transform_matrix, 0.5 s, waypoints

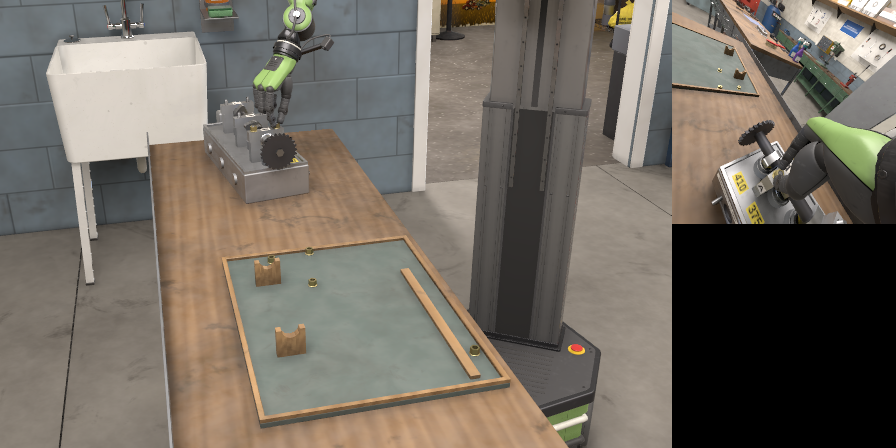R 419 -497 1019, 2 0 -100, 96 -27 2, 2, tips 15 35 123, 16 59 126, 7 45 69, -11 42 62. Base. Camera 1938 240 1562, -84 -33 -43, -36 93 -1
matrix: 0.271 0.963 0.018 0.419 0.963 -0.271 -0.004 -0.497 0.001 0.018 -1.000 1.019; gripper: 0.002; thumb: 0.015 0.035 0.123; index: 0.016 0.059 0.126; middle: 0.007 0.045 0.069; ring: -0.011 0.042 0.062
base: 0.000 0.000 0.000

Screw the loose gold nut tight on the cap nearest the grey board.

matrix: 0.271 0.962 0.016 0.418 0.963 -0.271 -0.003 -0.497 0.001 0.017 -1.000 1.019; gripper: 0.003; thumb: 0.004 0.035 0.123; index: 0.027 0.057 0.125; middle: 0.007 0.044 0.068
